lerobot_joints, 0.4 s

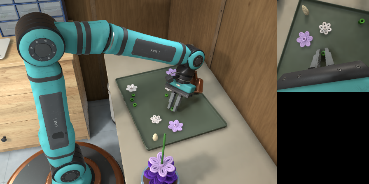R joints -1 0 116 -11 87 -24, 535 -39 32, -37 -20 -91, -46 89 -1, 15. Camera 129 -660 785, 28 68 -67, 93 -38 -1
{"j1.pos": -0.6, "j2.pos": -0.4, "j3.pos": 116.2, "j4.pos": -11.5, "j5.pos": 86.6, "j6.pos": -23.7, "grip.pos": 14}

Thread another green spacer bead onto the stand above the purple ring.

{"j1.pos": 3.9, "j2.pos": -5.4, "j3.pos": 112.7, "j4.pos": -13.2, "j5.pos": 94.0, "j6.pos": -29.6, "grip.pos": 13}
